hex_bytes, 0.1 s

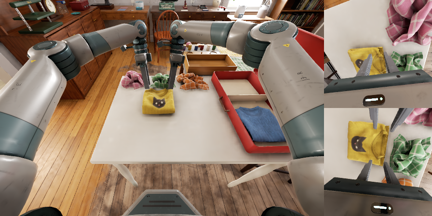R 49 421 549, -12 95 -27, -1 28 96, 44. L -81 421 549, 12 95 -28, 1 28 96, 44. Base. Head 0 48. Camera 480, 0 75 67, 100 0 0

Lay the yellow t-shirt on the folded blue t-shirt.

8047F8800800800800A70800800800800800800A70800800800800800
